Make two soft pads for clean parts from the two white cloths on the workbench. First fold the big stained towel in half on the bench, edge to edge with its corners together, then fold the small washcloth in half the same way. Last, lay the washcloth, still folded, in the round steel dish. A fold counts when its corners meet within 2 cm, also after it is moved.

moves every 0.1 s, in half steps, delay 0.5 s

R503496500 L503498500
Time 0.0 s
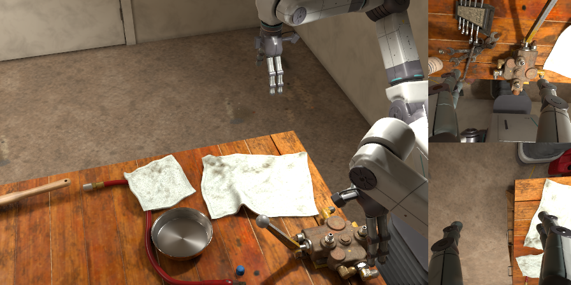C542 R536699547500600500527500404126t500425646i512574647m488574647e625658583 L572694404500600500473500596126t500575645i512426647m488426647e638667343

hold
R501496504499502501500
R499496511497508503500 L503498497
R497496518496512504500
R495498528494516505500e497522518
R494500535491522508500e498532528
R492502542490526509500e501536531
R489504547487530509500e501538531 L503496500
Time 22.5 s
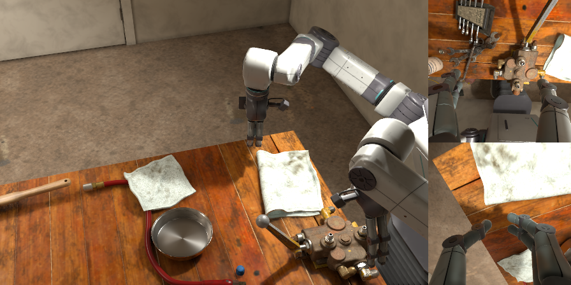C542 R523718499500600500503500400026t500478646i512521647m488521647e578691574 L572695403500600500473500596126t500575645i512426647m488426647e638667343

R431504486499418501500
R431506486499416501500e470506430
R431508486500416503500e473502425
R434508486501418504500e474506419
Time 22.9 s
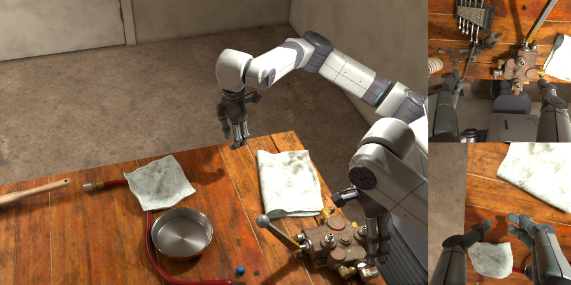C542 R508717496501600500559499419026t500478646i512521647m488521647e572689564 L572694404500600500473500596126t500575645i512426647m488426647e638667343

R437518486501418501500e478508412
R444526488501422501500e481512415
R454528490500438503500
R464530492500456503500
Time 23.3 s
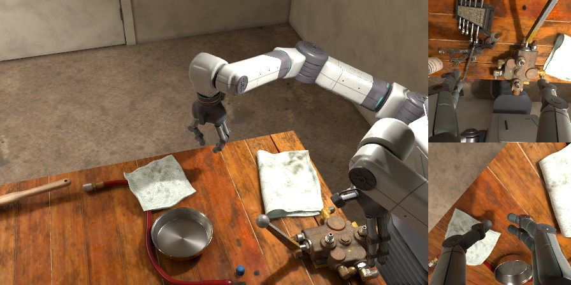C542 R493719493501600499594499466026t500478646i512521647m488521647e566690551 L572695403500600500473500596126t500575645i512426647m488426647e638667343

R471526494500474503500
R479520494
hold
R501500499500500500500
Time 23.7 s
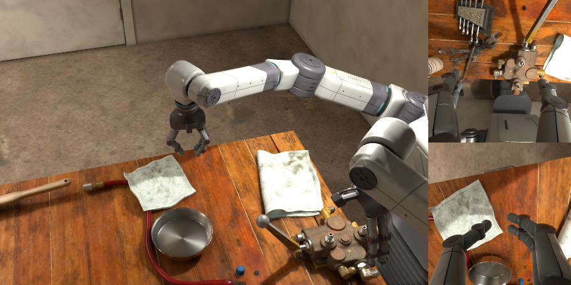C542 R479723490501600500598499521026t500478646i512521647m488521647e562690536 L572694403500600500473500596126t500575645i512426647m488426647e639666343

hold
hold
R507512502
R507526502
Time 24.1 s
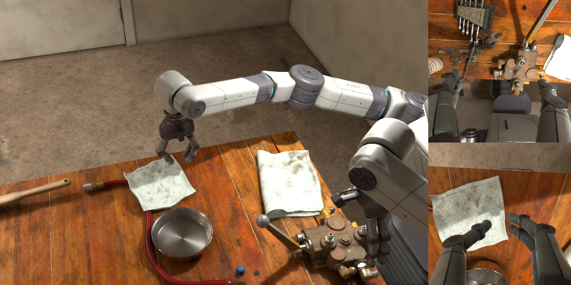C542 R473729488500600500593500537026t500478646i512521647m488521647e560694525 L572695403500600500473500596126t500575645i512426647m488426647e638667343

R508536503499498501500
R508538503499496501500
R508536503
R507530502
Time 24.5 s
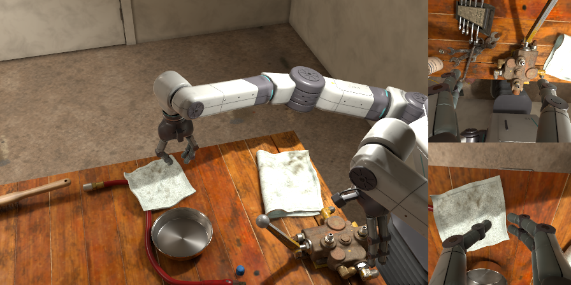C542 R472729488500600500593500537026t500478646i512521647m488521647e560694523 L572694403500600500473500596126t500575645i512426647m488426647e638667343

R506522500
R504512502
hold
hold
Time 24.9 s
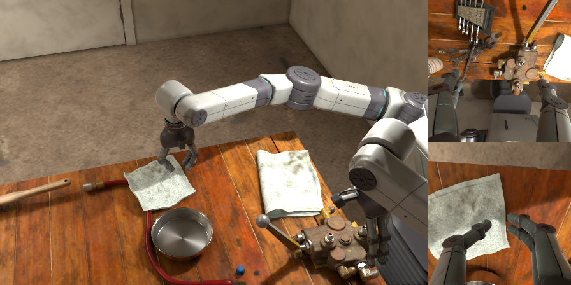C542 R473737489500600500592500538026t500478646i512521647m488521647e560697530 L572695403500600500473500596126t500575645i512426647m488426647e638667343

R504504502
R504504502501500499500
hold
hold
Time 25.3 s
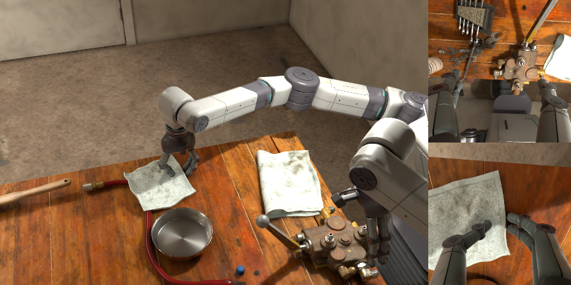C542 R473741489499600499592501538026t500478645i512521647m488521647e559700532 L572694403500600500473500596126t500575645i512426647m488426647e638667343

Rt500502500i500497500m500496499
Rt500504500i500495500m500494499
Rm500494500
Rt500504500i500495500m500495500
Rt500504500i500495500m500495500
Rt500504500i500495500m500495500
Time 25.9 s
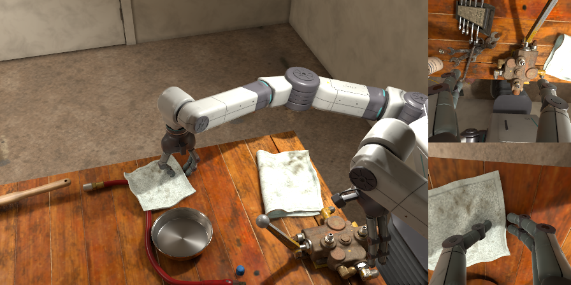C542 R473741489499600500592501538026t500478645i512521647m488521647e559700532 L572695403500600500473500596126t500575645i512426647m488426647e638667343

Rt500504500i500495500m500495500
Rt500504500i500495500m500495500
R507506502t500505500i500494500m500495500
Ri500494500m500495500
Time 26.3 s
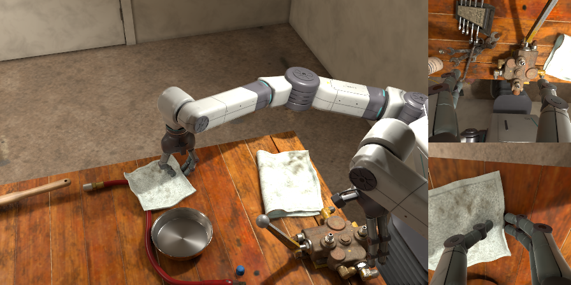C542 R473741489499600500592501538018t500481645i512516647m488515647e559700532 L572695403500600500473500596126t500575645i512426647m488426647e638667343

Rt500499500i500494500m500495500
R504504502i500494499m500494499
Ri500493499m500494499
Rt500505499i500495498m500496498
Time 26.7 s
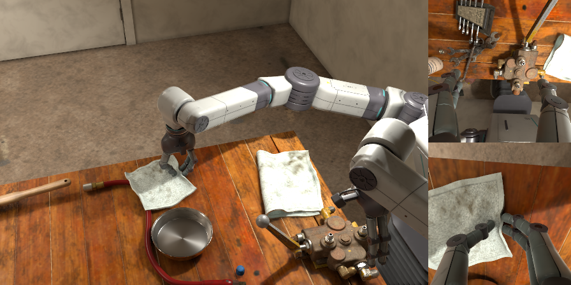C542 R473741489499600500592501538010t500484645i512511647m488510647e559700532 L572695403500600500473500596126t500575645i512426647m488426647e638667343

R504506502t500515494i500489494m500489494
Rt500524488i500483490m500483490
R504504502t500525487i500482489m500482489
Rm500482490
